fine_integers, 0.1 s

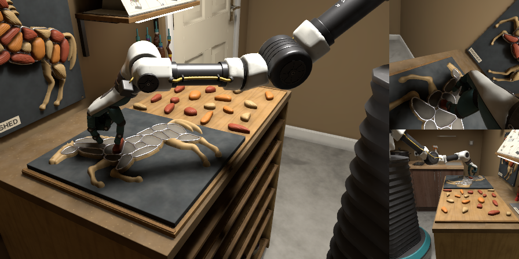R 626 -422 69, 0 0 -100, 90 -44 0, 15, tips 15 26 124, 15 69 125, 7 43 74, -10 40 66, -21 39 59. Base. Camera 684 309 471, -32 -82 -47, -93 37 -1
62618,-42201,6930,-26594,-16683,25,1515,1525,2576,12399,1495,6868,12496,656,4312,7378,-979,4038,6607,-2139,3899,5944,0,0,0

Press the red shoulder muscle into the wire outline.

62825,-42144,6027,-26618,-16691,1,1525,1539,2558,12402,1475,6853,12494,644,4308,7362,-982,4014,6536,-2113,3902,5957,-4,-23,0
